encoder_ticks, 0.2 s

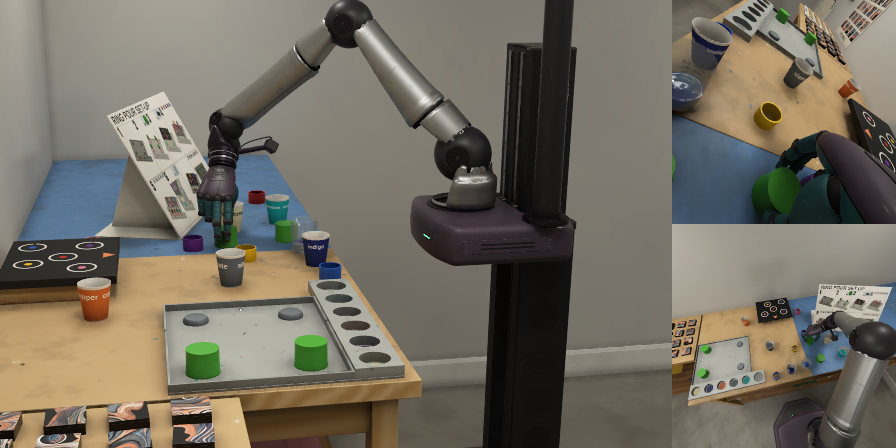R joints 29 44 2 85 39 66 -124, 532 -126 870, 0 0 -100, 26 97 0, 42, tips 15 18 124, 24 75 125, 6 75 125, -10 40 64, -21 40 57. Torso joints 630. Base. Camera 686 1822 1399, -19 -95 -25, -98 19 1
2380,2547,2072,3018,2488,2795,641,42,15,18,124,24,75,125,6,75,125,-10,40,64,-21,40,57,630,0,0,2048

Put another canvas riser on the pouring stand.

2372,2517,2074,3029,2486,2804,661,27,16,33,122,23,67,124,6,68,123,-10,40,61,-21,39,56,630,0,0,2048
